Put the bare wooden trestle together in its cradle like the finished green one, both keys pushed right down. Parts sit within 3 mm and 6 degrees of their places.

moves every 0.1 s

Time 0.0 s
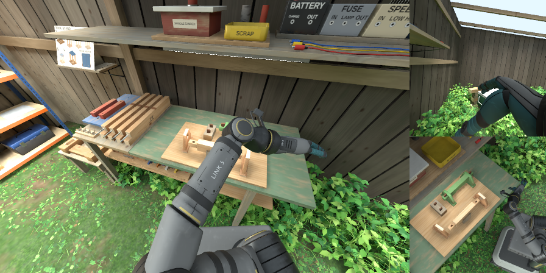C544 R572578319564567537573463442081t513490603i518589604m503590605e485581249

R501500501
B500503498
B499511493
B498522486
B497534480
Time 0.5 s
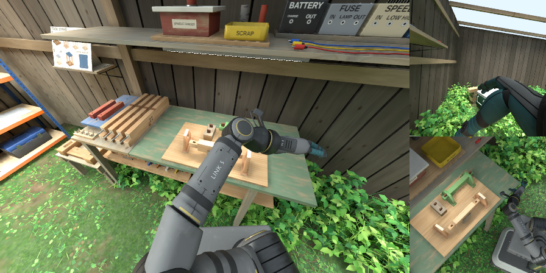C544 R571578319564567537573463442081t513490603i518589604m503590605e486581249

B496545473
B496553468
B496560463
B496566460
B495570458
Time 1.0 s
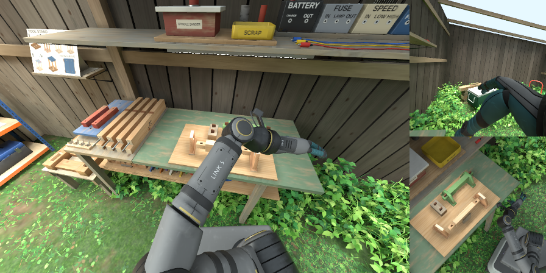C544 R571578319564567537573463442081t513490603i518589604m503590605e489581249

B495571457
B495569457
B496566459
B496562462
B496556466
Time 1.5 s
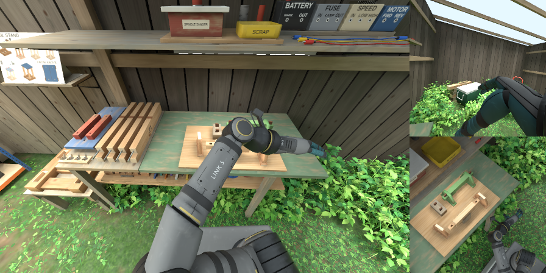C544 R572578319564567537573463442081t513490603i518589604m503590605e489581249

B496547471
B497537478
B498526484
B499514491
hold
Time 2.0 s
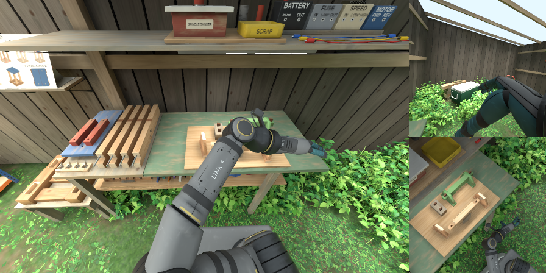C544 R572578319564567537573463442081t513490603i518589604m503590605e486580249

hold
hold
hold
R503505506500498501500t500502501i500498501m500497500
R508513513501495502500t500508501i500492501m500492500
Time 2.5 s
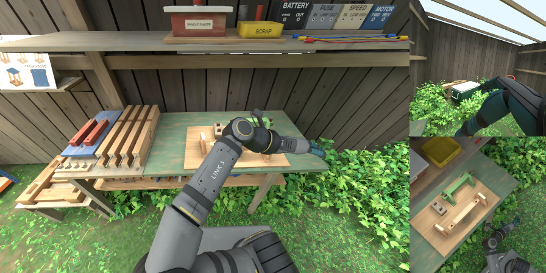C544 R572579320563567538574463443081t513491604i518588605m503588605e486581249

R515524524502491505500t500511501i500489501m500488500
R519534533503488506500t500512500i500488500m500488500
R522540539504485508500t500512500i500489500m500488500
R523543542505484508500t500503500i500499500m500499500
R524544543505483508500t500515500i500491500m500494500
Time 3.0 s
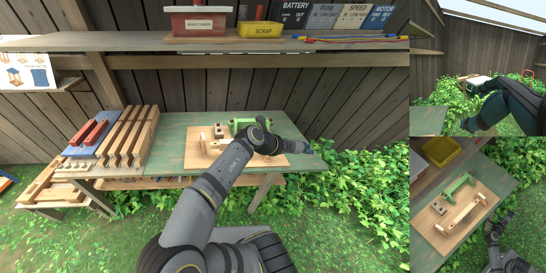C544 R579593335549571551586473456057t513505605i518574606m503574605e489574254

R524544543505483508500t500504500i500496500
R524544544505483508500t500510500i500495500m500496500
R525544544504483509500t501520496i500487498m500491498
R525545544504483509500t500497500i500501500m500499500
R525545544505483509500t500493500
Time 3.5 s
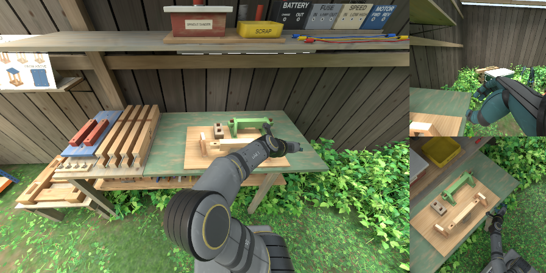C544 R589612353526572564596486477034t513519604i518564605m503567605e499564269

R524544543505483508500
R524543543505483508500i500503500
R523540540505484508500
R521536536504486507500
R516528528504489505500
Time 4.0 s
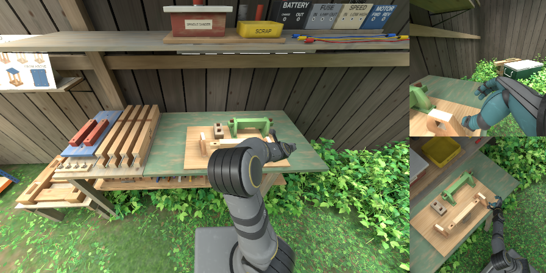C544 R597630370503569572600497498048t513509604i518570605m503569605e516560289

R511519519503492504500
R506510511
hold
hold
R500500500
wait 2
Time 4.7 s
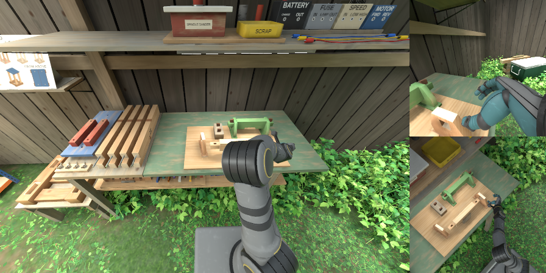C544 R599633374497568574600500503048t513509604i518570605m503569605e524560294

hold
R496513507499500500500t500504500i500497500m500497500
R491526513t500506500i500495500m500495500
R489537519499499499500m500495500
R489540520t500505500i500495500m500495500
R493536518t500504500i500495500m500495500
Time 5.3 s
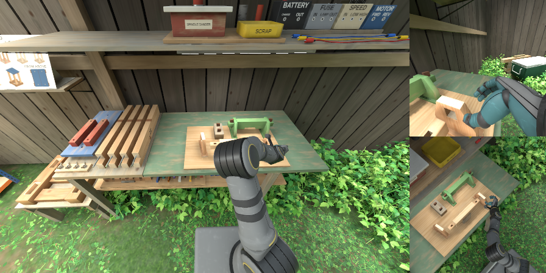C544 R596643379497568573600500504037t513515604i518565605m503564605e520568303

R495529514t500504500i500495500m500495500
R498520509t500504500i500495500m500495500
R499512506t500504500i500495500m500495500e496512509
Rt500504500i500495500m500495500e497507504
Rt500504500i500494500m500495500
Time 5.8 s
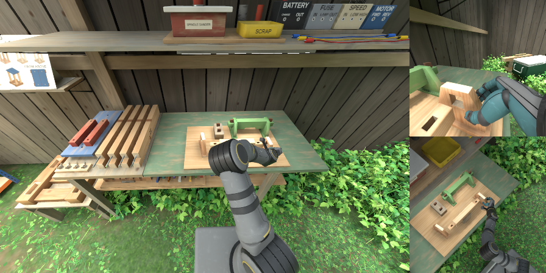C544 R594652383497568573600500504024t513520605i518557605m503557605e517576309

Rt500504500i500494500m500495500
Rt500504500i500494500m500495500
Rt500504500i500494500m500495500
Rt500501500i500498500m500499500
Rt501513496i499492497m500497498
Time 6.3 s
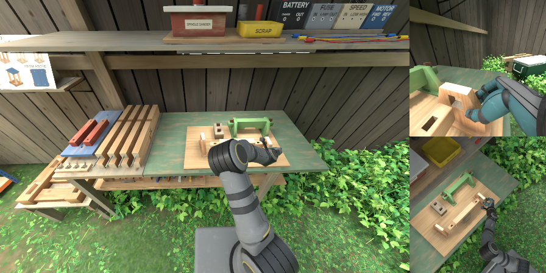C544 R594652383497568573600499504016t513522605i518551606m503552606e517576309

Rt502525490i499485493m500493496
Rt503532485i499480490m500490495
Rt503530486
R499498500500499501500i499478490m501489495
R497495501501499502500
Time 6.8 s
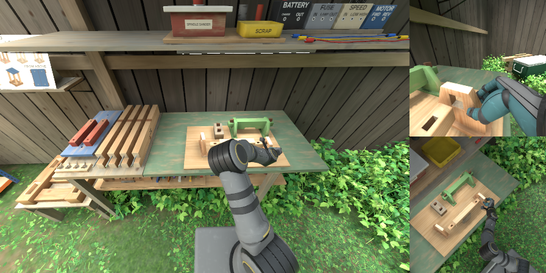C544 R594652383497568573600500504013t513526604i517551605m503551605e517576309

R496495502501498502500
R496500502501498502500
R497504502
R499504501501499501500
hold
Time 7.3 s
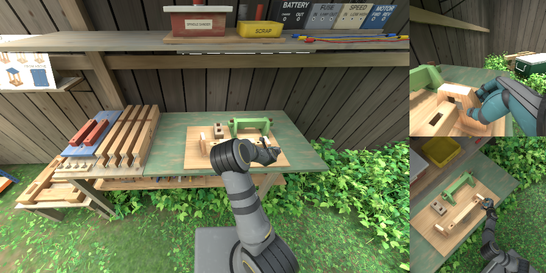C544 R592652384494568574600502507013t513525604i519550605m504551605e519575308

hold
hold
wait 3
R499500500501503502500t505530486
R497500501501506503500
R495500501
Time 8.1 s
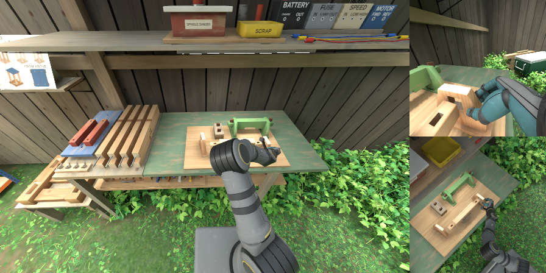C544 R592652384495566575600504504013t513525604i519550605m504551605e518575308

R493499501
R491499500
R489499500
R483500499
R477499499
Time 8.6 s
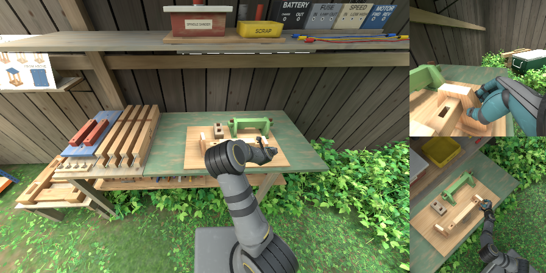C544 R588652384496566575600505501013t513525604i519550605m504551605e514575307

R472499499
R472499499
R476500499
R482500499
R488500500
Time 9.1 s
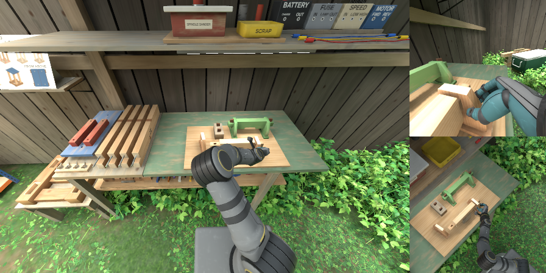C544 R577652383496566575600504501013t513525604i519550605m504551605e506577302

R493499500
R496499500
hold
hold
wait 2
R499500501t503516495i498489496m500494498
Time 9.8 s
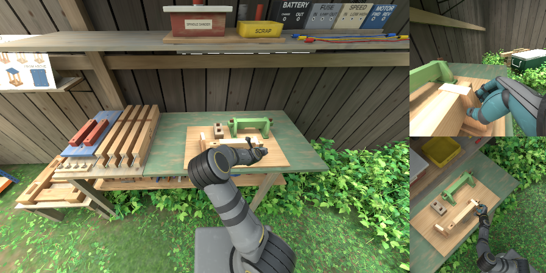C544 R575652383496567575600504501013t513525604i519550605m504552605e504577301

R500500501t500499500i500499500m500499500
Ri500501500m500501500
Rt500499500i501501500m500502500
Rt500499500i500502500m500502500
Rt500498500i500502500m500503500
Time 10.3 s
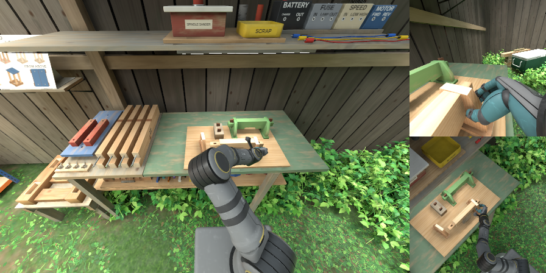C544 R576652383496566575600504501018t513523604i519554606m504554606e505577301

Rt500496499i500503499m500504499
R501500500t500497499i500503499
Rt500498500i500502500m500501500
Rt500500501i500502500
Ri499501500
Rt500502500
R502500500
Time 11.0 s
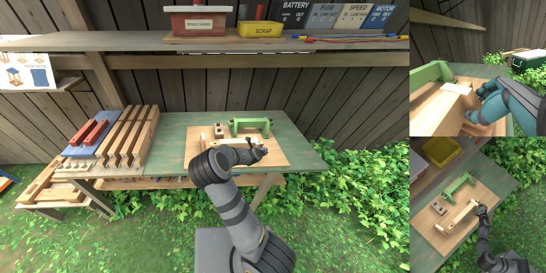C544 R576652383496566575600505502024t513520605i518557605m504557605e505577301

Rt500501500
hold
hold
R501490498t500497500i500503500m500503500
R500478496t500491500i500509500m500509500
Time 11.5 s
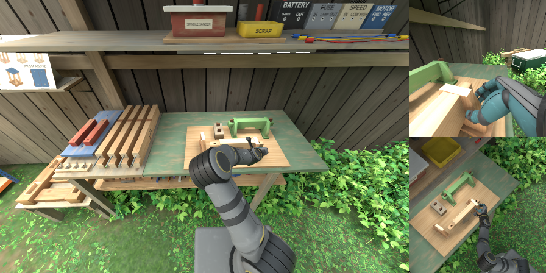C544 R576650383496566575600505501025t513520604i518559605m504558605e505576301

R500461494t500488500i500512500m500512500
R496451493
R479456496
R459469500499498499500
R441484506499497499500
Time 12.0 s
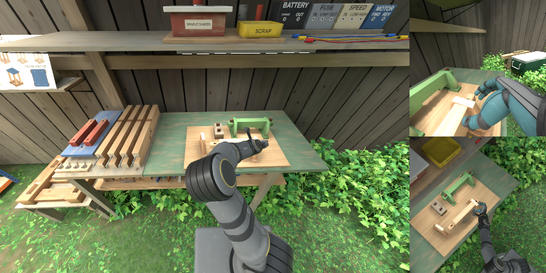C544 R568634382495567574600504503047t513509605i518569605m504569605e505567289

R433492509499496499500
R430496511500496499500e472513476
R429497511500496499500
R429497511500496499500
R430497510499496499500
